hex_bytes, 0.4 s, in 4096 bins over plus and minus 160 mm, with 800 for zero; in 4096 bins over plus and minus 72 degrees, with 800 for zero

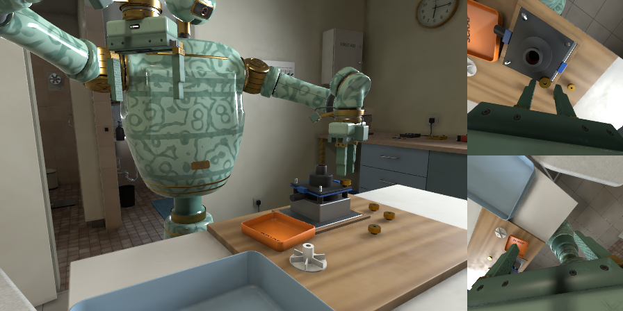R -154 -28 519, 0 100 0, -97 0 23, 110. L 284 162 712, -1 100 0, 72 1 70, 36. Base. Camera 309, 0 17 99, 100 2 0

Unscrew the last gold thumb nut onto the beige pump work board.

8008008008008008000008058068028018059A9AB2800800800
